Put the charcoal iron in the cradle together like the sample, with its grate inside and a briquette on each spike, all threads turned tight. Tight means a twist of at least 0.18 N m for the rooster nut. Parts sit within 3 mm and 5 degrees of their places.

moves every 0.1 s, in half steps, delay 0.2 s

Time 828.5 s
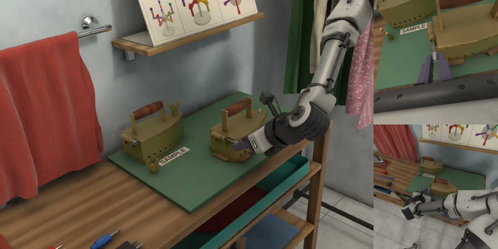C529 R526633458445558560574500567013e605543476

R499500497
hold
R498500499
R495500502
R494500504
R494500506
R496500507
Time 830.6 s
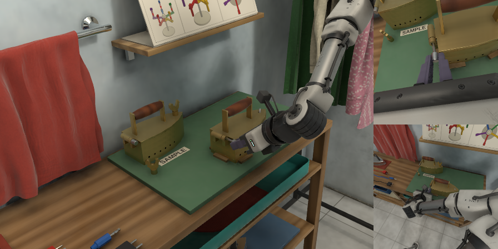C529 R524633460445558560574500568013e606543476

hold
R501500498
R505504491
R510508482
R511508480
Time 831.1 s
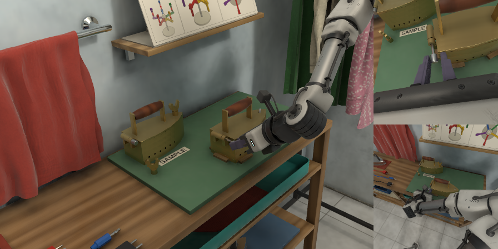C529 R525633460445558560574500567021e606543476

R510506484
R506504489
hold
hold
R500500500500500500479
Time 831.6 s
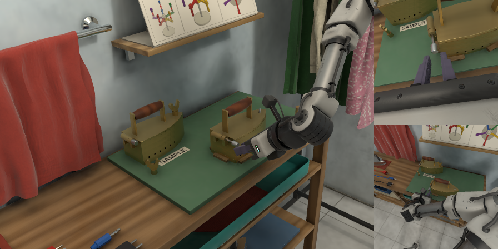C529 R527635456445558560574500567021e604546476

hold
hold
hold
hold
hold
R499500502
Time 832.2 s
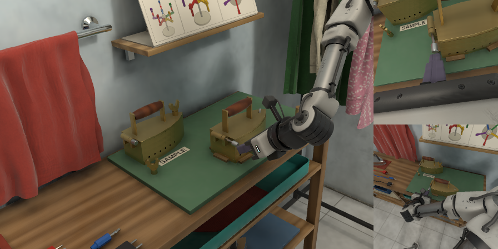C529 R527635456445558560574500567000e604546476

R494500506
R487498513
R484498516
R485496518
R485496518
R487498514
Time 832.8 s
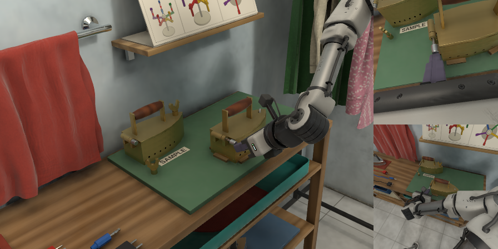C529 R525634458445558560574500567000e604545476

R490500509
hold
hold
hold
R503490492499508497500
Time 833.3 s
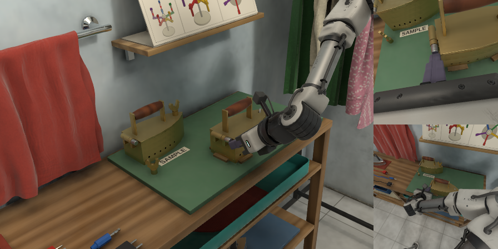C529 R522634461445558560574500567000e605544476

R503478484493520496500
R491474478484538492500e455494489
R479474476476554490500e436506484
R469476474470566490500e426522481
R463478479467574493534
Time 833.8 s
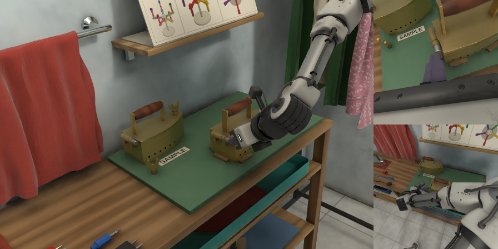C529 R521630458460565565586502551000e600543475

R457484483463576496500
R456492487463576502500
R452498492464576507500e458544486
R448502497466574512500e463542485
R441506501469574517500e465542484
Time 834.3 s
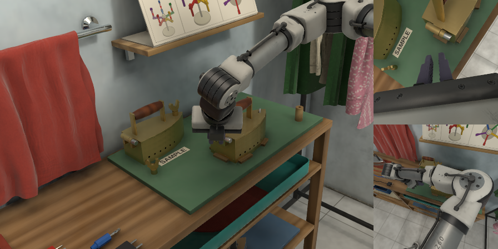C529 R512625453501584555599505491013e583553470

R435514503471576522500e471544486
R429518510476576528500e474544485
R424520512479574531500e479538487
R417526514483574532500e472534482
R414528517487572532500
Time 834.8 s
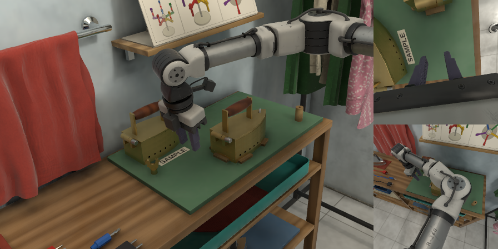C529 R493628454512597520563508422034e574564466

R419526514492562529500
R432524513497552527500
R450518510501538522500
R468512508501526515500
R484504505502514507500
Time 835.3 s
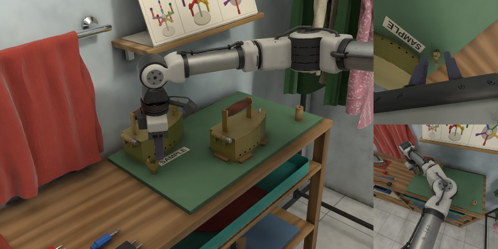C529 R475635457496600509511509401034e567573461

hold
hold
hold
R498522499495498496500
R496542501488498492500e476514479
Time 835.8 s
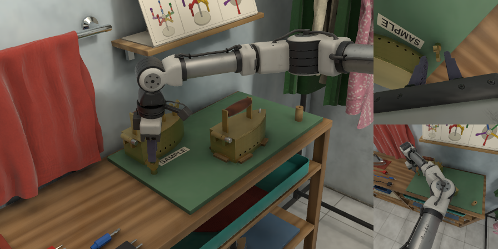C529 R470636458491599511498510401034e565575459

R496548499485498488500
R498536499487498489466
R501524498
R500506500499500497500
hold
